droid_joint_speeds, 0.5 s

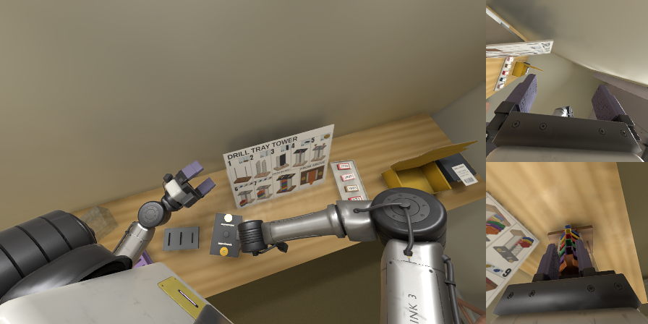R joints 79 -2 -133 118 -124 61 -164, 232 20 156, 0 0 -100, -89 -46 0, 30. L joints -44 2 9 139 89 -20 25, 293 236 317, 96 -26 4, 3 27 96, 94. Torso joints 681. Base. Camera 208 33 866, 32 22 -92, 56 -83 0

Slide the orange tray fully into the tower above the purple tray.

[0.31, 0.20, 0.06, 0.31, 0.15, 0.00, -0.05, 0.24, 0.00, 0.00, 0.00, 0.00, 0.01, 0.00, 0.00, 0.00, 0.000, 0.000, 0.000, 0.000]
